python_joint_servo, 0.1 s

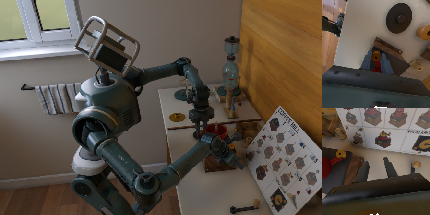R joints 70 41 -71 97 -117 59 18, 589 -114 114, 52 38 -77, 60 -80 1, 43. L joints 94 32 -94 105 -87 88 -167, 432 97 119, 0 0 -100, 86 51 0, 26. Torso joints 343. Base. Camera 485 -1078 933, -17 85 -50, 98 17 -6
right.servo_j([1.229, 0.714, -1.244, 1.691, -2.033, 1.030, 0.322])
right.gripper.move(0.043)
left.servo_j([1.646, 0.557, -1.632, 1.825, -1.514, 1.538, -2.915])
left.gripper.move(0.026)
torso.move(0.343)
base.move(0.000, 0.000, 0.000)

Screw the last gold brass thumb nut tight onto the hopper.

left.servo_j([1.646, 0.557, -1.632, 1.825, -1.513, 1.538, -2.724])
left.gripper.move(0.036)
